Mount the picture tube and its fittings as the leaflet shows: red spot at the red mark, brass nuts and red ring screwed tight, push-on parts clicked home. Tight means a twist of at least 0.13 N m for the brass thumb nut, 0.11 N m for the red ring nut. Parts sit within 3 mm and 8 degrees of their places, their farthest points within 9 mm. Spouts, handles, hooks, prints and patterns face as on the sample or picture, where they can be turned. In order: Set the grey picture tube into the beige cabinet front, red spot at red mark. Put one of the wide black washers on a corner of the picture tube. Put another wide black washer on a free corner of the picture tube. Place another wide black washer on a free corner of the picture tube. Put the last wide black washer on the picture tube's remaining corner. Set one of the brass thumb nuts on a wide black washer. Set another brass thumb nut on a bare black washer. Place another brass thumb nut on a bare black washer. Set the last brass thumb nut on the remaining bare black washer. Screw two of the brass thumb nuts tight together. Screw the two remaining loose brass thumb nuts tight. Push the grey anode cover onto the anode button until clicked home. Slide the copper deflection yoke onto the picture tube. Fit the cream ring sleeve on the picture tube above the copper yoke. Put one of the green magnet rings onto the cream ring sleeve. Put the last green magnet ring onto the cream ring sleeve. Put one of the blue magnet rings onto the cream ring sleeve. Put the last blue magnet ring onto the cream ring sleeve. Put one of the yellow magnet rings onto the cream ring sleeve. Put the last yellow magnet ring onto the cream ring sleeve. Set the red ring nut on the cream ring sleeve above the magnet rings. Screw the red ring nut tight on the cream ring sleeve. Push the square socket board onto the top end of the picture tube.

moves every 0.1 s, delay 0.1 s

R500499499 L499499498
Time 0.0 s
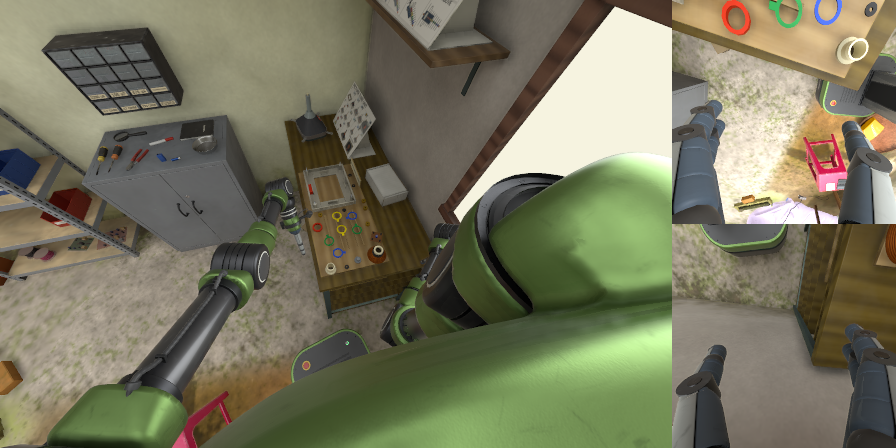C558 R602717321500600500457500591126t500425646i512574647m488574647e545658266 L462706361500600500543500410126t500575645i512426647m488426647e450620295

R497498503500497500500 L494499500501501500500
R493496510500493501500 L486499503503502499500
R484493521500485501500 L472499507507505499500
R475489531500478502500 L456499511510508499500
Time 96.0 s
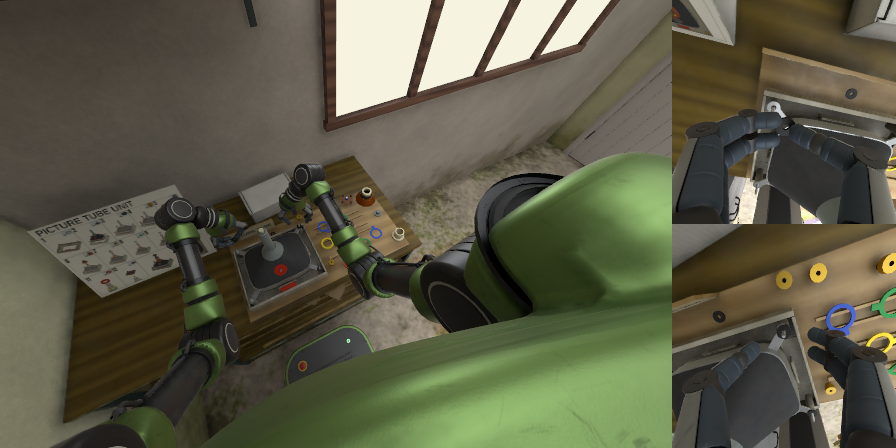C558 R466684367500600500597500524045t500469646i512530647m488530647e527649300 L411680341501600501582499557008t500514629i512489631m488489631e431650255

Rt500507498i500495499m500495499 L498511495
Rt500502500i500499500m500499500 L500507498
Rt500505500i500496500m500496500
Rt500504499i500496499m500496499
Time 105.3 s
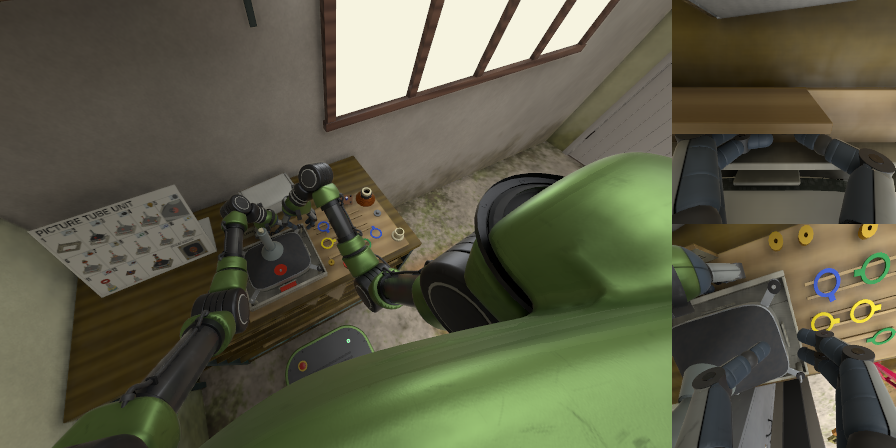C558 R472671354500600500596500527029t500476645i512523647m488522647e531653292 L437708365501600500593499536018t500518629i512484631m488483631e436640275

Lt500495500i500505500m500505500
Lt500495500i500502500m500505500
Lt500495500i500500499m500505500
Lt500501500m500505499
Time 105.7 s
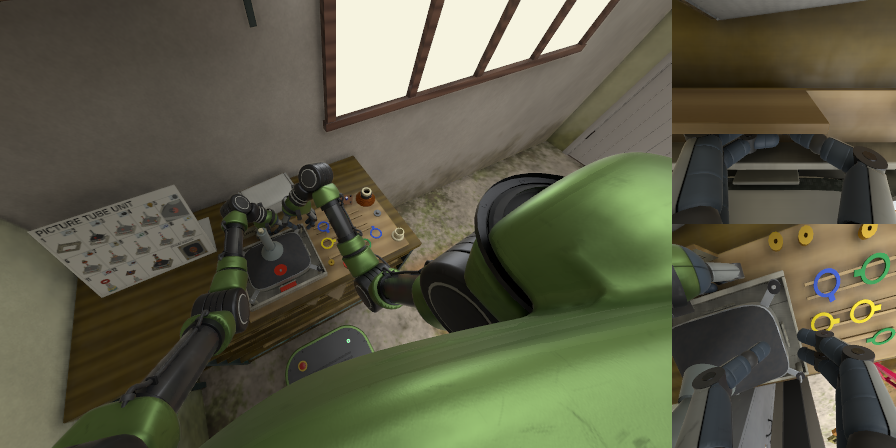C558 R472671354500600500596500527029t500476645i512523647m488522647e531653292 L437708365500600500593500536009t500513629i512487632m488489631e436640275

Lt500501500m500506499
L500498498t500498499i500505498m500500499
L500492498t500496499i500505498m500500499
L500485498
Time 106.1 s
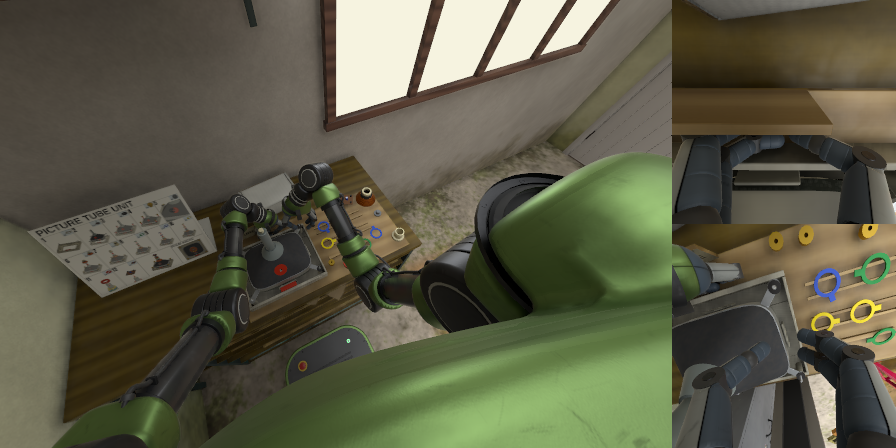C558 R472671354500600500596500527029t500476645i512523647m488522647e531653292 L437708365500600500593500536006t500513629i512486631m488494631e436640274

L499478497
L495471492500498500500t500498499i500504498m500499500
L489464483500496500500
L483459472500494500500
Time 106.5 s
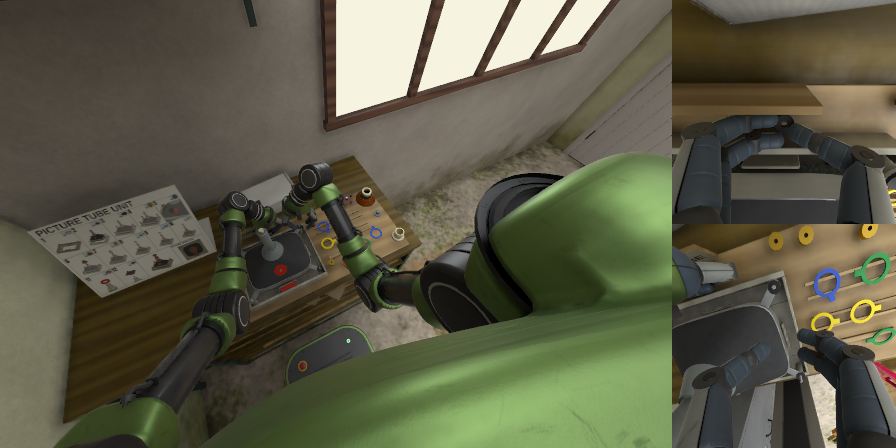C558 R472671353500600500596500527029t500476645i512523647m488522647e531653292 L436702364500600500593500536006t500513630i512485632m488493630e436641273

L478458462500492500500
L475459454499490500500
L475462449499489500500t500497498
L476467444499489500500i500505498m500501500
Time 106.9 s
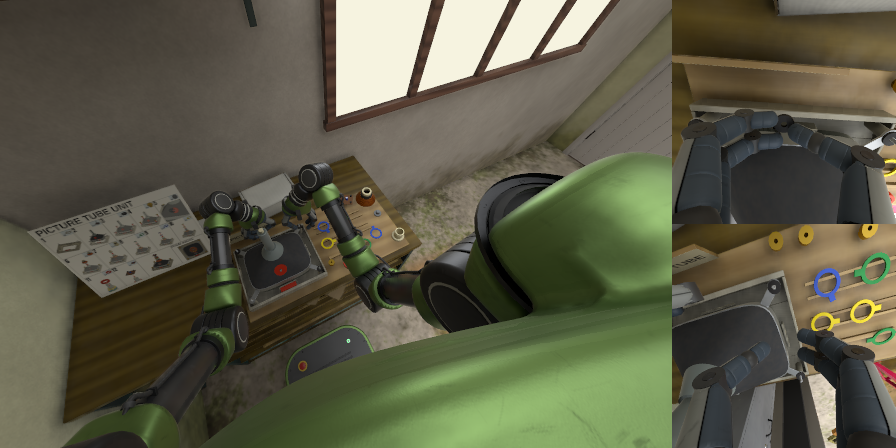C558 R472671353500600500596500527029t500476645i512523647m488522647e531653292 L429688352500600500589500545007t500513630i512485632m488492630e435648260

L480474440499490500500
L486481436499491500500t500496498
L492489433499492500500
L500494432499493500500
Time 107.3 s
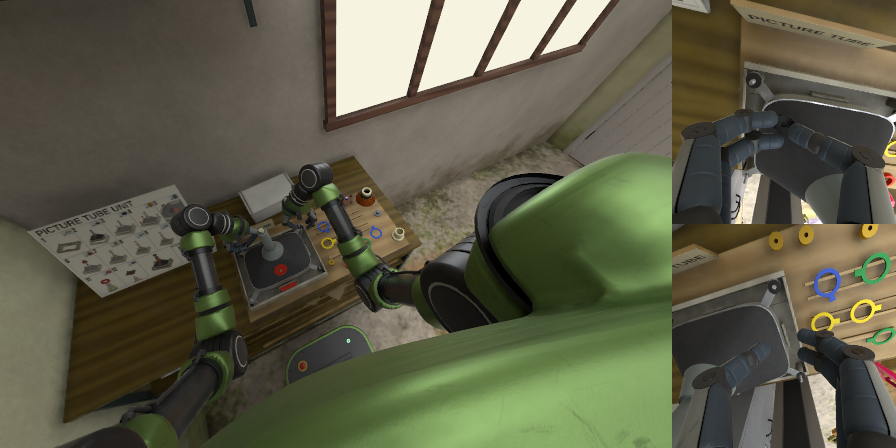C558 R472671354500600500596500527029t500476645i512523647m488522647e531653292 L423680336500600500585500553006t500512629i512485632m488493630e436652250

L507496432500495500500i500506497
L514496433500497500500
L520495434
L523499440
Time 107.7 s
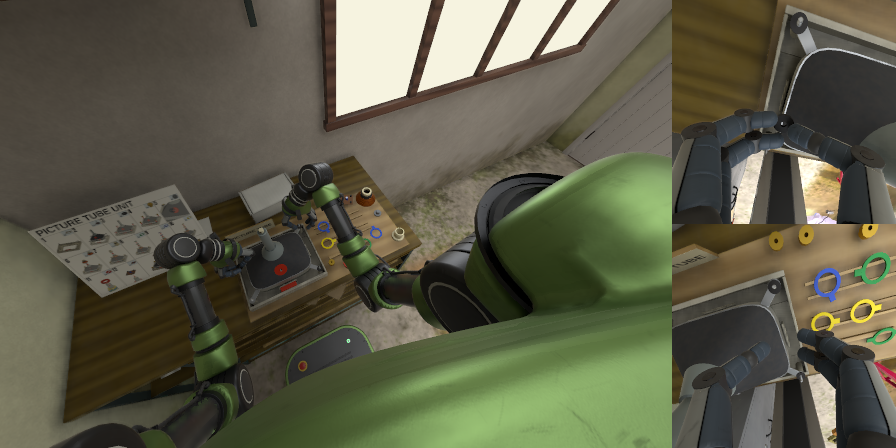C558 R472671354500600500596500527029t500476645i512523647m488522647e531653293 L424678312500600501581499559006t500512629i512485632m488493630e444657227

L523506447
L518513461499501500500
R500500500 L511517476t500497498
L506515489t500498499i500505497m500499500
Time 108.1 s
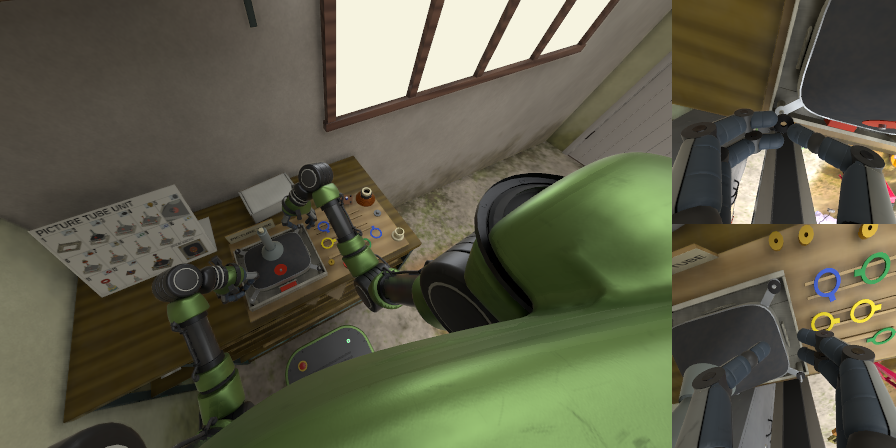C558 R472671354500600500596500527029t500476645i512523647m488522647e531653293 L430680298500600501581499559006t500512629i512485632m488493630e449657215

L502511496499500500500
hold
Li500504498
hold
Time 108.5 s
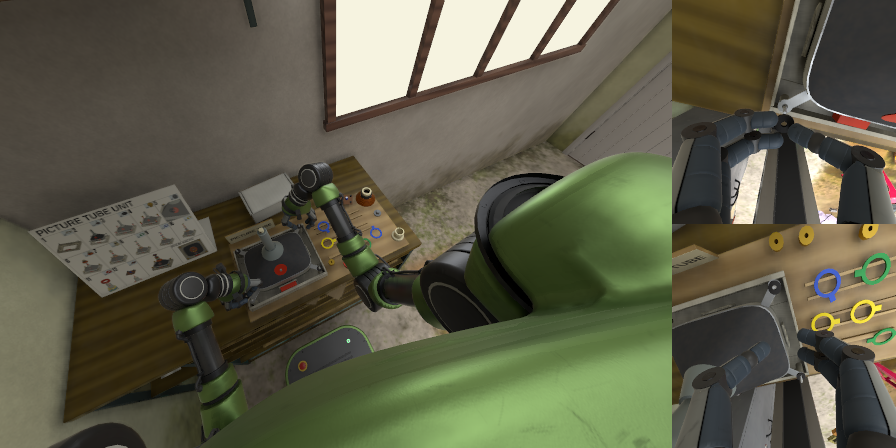C558 R472671354500600500596500527029t500476645i512523647m488522647e531653293 L432684295500600500581500559007t500513630i512486632m488493630e451657211

hold
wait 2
L501505499
L502511498
L503515497
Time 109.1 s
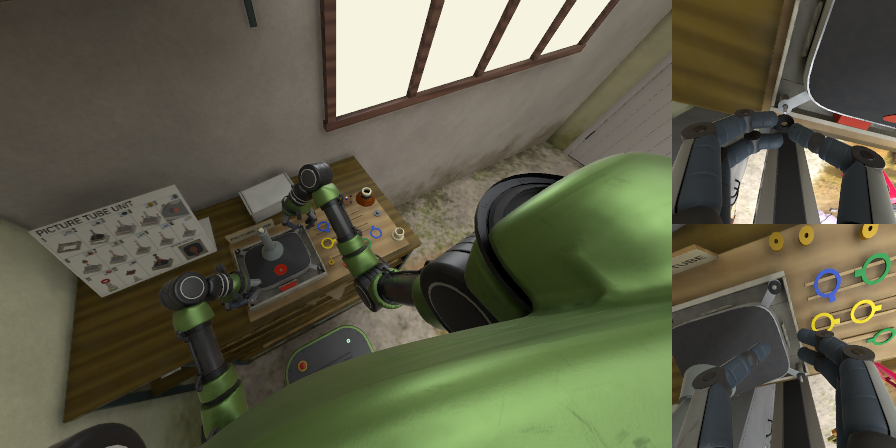C558 R472671354500600500596500527029t500476645i512523647m488522647e531653293 L431684295500600500581500559007t500513630i512486632m488492630e451657211

L503517497
L502515498
L501512499
L500508499
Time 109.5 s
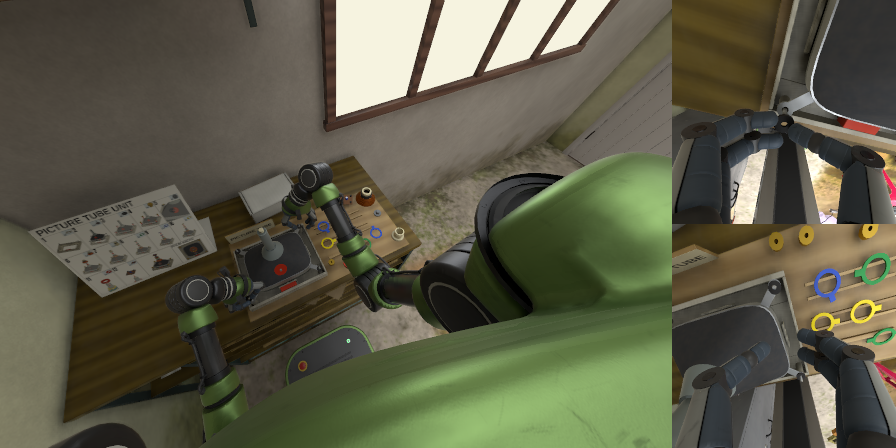C558 R472671354500600500596500527029t500476645i512523647m488522647e531653293 L432689294500600499581500559007t500513630i512486632m488492630e452657208

hold
hold
L500501500
hold
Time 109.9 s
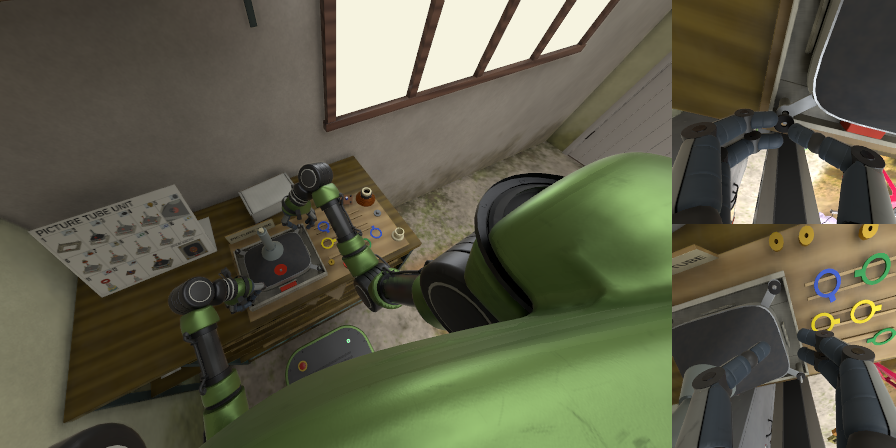C558 R472671354500600500596500527029t500476645i512523647m488522647e531653293 L432691294500600499581500559007t500513630i512486632m488492630e452657208

hold
hold
L501501499
hold
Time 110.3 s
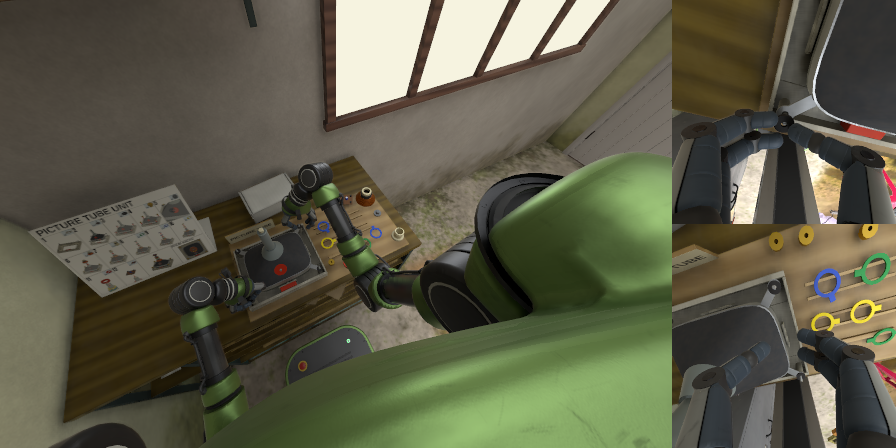C558 R472671354500600500596500527029t500476645i512523647m488522647e530653293 L432692295500600500581500559007t500513630i512486632m488492630e452657208

hold
L501500498
hold
L500500499
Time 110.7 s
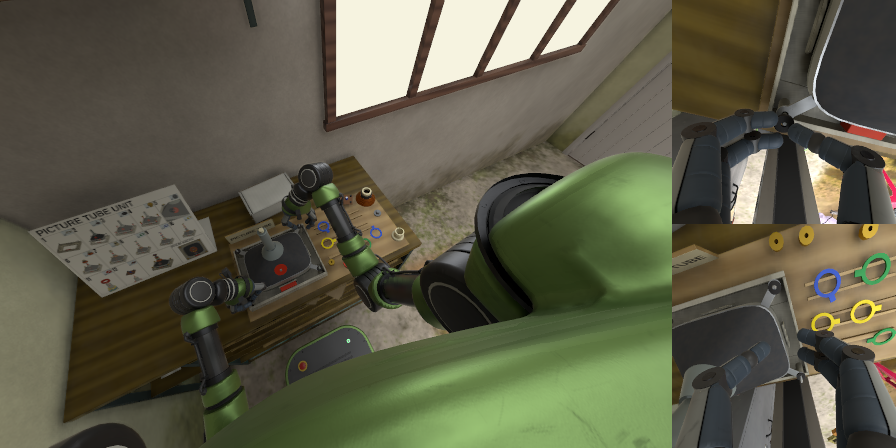C558 R472671354500600500596500527029t500476645i512523647m488522647e531653293 L432692294500600500581500559007t500513630i512486632m488492630e452657208

L500501499
hold
hold
hold
L501503499
